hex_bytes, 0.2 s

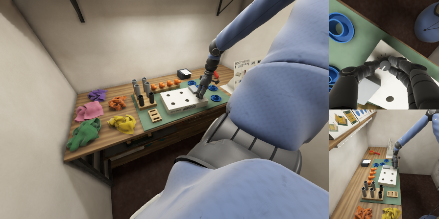R 290 528 704, -5 100 -2, -63 -5 -78, 21, tips 0 -22 176, 15 20 178, -15 23 178. Base. Head -46 44. Camera 629, 0 70 72, 100 0 0

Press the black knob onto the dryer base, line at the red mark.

7FA800801800800800F62800800800800800800800800800800800800800800
